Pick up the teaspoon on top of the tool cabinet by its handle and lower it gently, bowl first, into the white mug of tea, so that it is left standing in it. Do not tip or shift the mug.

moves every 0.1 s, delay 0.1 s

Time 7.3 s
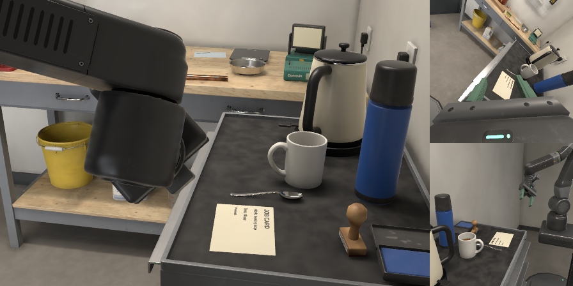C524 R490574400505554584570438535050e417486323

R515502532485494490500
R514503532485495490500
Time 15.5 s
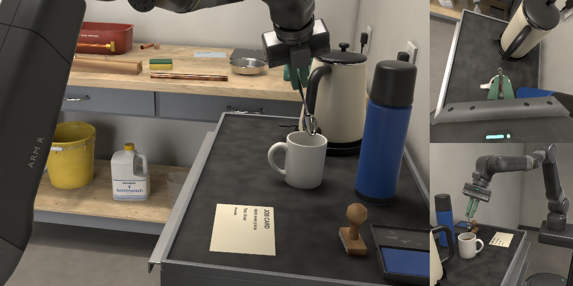C524 R546569477520585548598478498007e470509384

R512496509505509513500
R510498508504508511500
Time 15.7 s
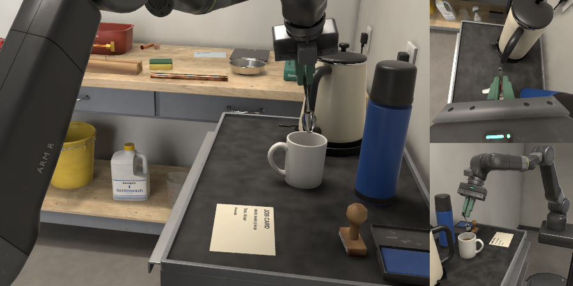C524 R549568480514585550599489490007e474513387

R507498505502506507500
R504498502501503504500
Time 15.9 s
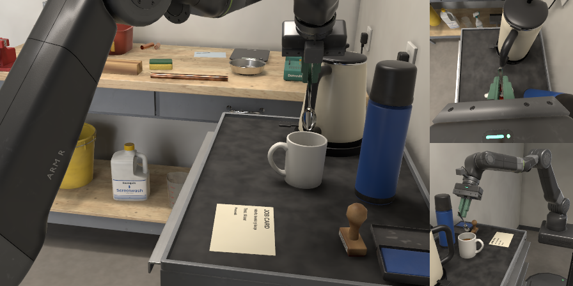C524 R552568482511585551599497484007e476515389

R501499501501501502500
hold
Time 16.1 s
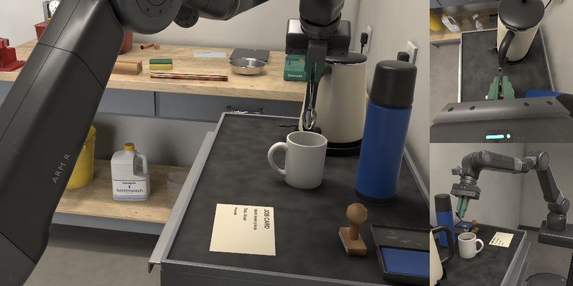C524 R552568482509585552598500482007e477516389

hold
hold
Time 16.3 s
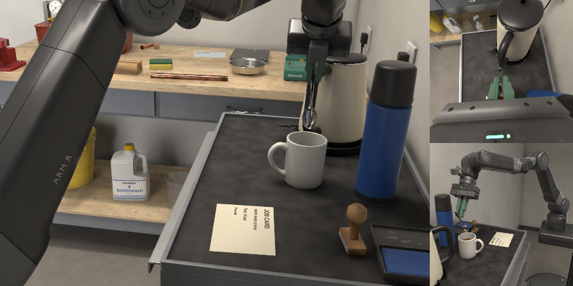C524 R553568482509585552598500482007e477516389

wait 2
R497498499
hold
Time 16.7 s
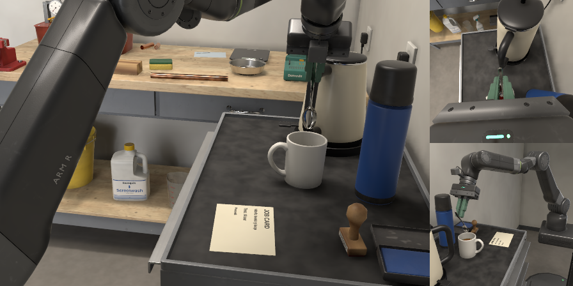C524 R552568482509585552598500482007e477516389

hold
hold
